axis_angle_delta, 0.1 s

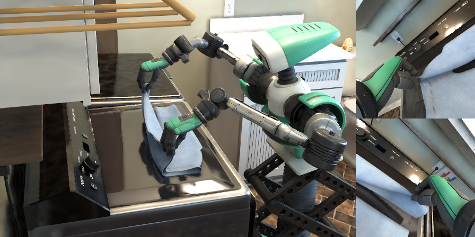R 576 -187 1085, 28 1 -96, 96 1 28, 0, tips 15 43 125, 20 55 126, 2 49 125, -13 47 121, -27 48 109. L 584 219 1043, 27 0 -96, -96 0 -27, 0, tips 16 -39 125, 22 -51 126, 8 -50 126, -13 -47 122, -28 -49 109. Base. Camera 892 1421 1734, -24 -87 -43, -96 26 1

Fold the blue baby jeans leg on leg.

right position: -1.9 -0.1 -0.5; rotation: -0.02 -1.00 0.00 2.0; thumb: 0.4 3.8 -2.0; index: -0.1 -2.2 -1.0; middle: 0.3 -1.0 -0.6; ring: 0.0 0.0 0.0; little: 0.0 0.1 0.0
left position: -1.2 0.0 -0.1; rotation: -0.02 -1.00 0.00 2.0; thumb: 0.4 -3.6 -1.9; index: -0.3 2.2 -1.1; middle: -0.3 1.2 -0.7; little: 0.0 0.0 0.0
base: 0.0 0.0 0.0
